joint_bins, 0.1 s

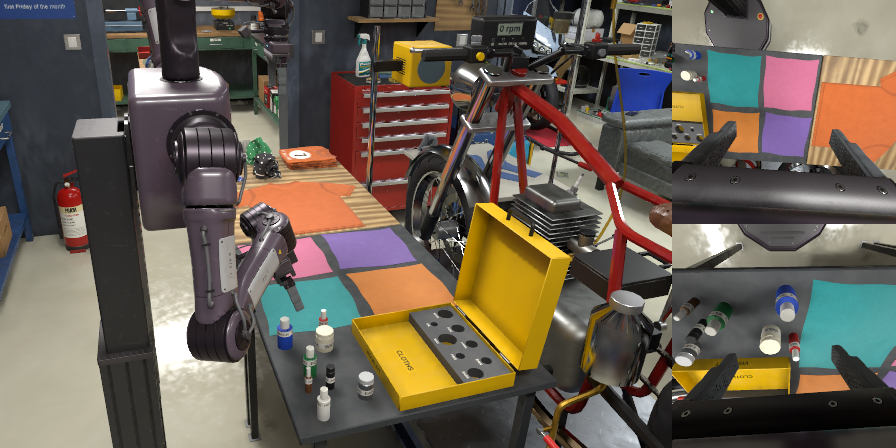R joints -4 23 -52 128 -53 -96 103, 265 -9 157, 34 3 -94, -9 100 0, 110. L joints 15 144 0 113 -84 55 108, 333 416 552, -1 -1 -100, 0 100 -1, 110. Torso joints 891. Base. Camera -12 -1183 897, 28 86 -42, 95 -30 2

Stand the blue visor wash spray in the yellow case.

128 129 128 129 128 128 128 255 128 128 129 129 128 128 129 255 128 132 135 128
